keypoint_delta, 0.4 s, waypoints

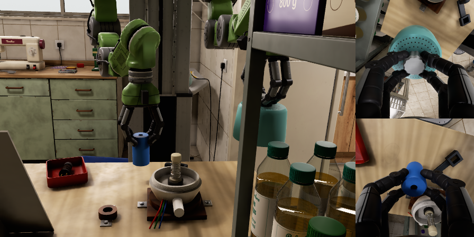R -89 291 809, 0 100 -1, 94 0 33, 19, tips 20 -17 145, 18 17 145, -18 20 146, -18 -21 146. L 200 158 728, 0 100 0, -53 0 85, 18, tips 18 16 146, 18 -18 146, -18 -15 146, -18 13 145. Base. Camera 409, 1 28 96, 100 -2 0

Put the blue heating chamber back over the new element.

R500487500514500506486500496t498525488i501464480m501461478r501540478 L500500500508499487492500512t497472484i506539476m506536479r506468481 B500500500
